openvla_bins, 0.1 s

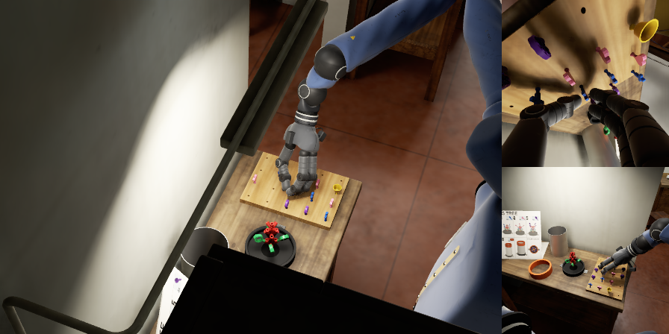R 108 52 2046, -20 94 27, 59 33 -73, 12, tips 0 -18 177, 15 16 178, -15 17 178. Camera 1655, 2 -63 -78

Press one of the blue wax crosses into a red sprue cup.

128 128 128 128 128 128 17 128 130 127 128 126 128 128 127 128
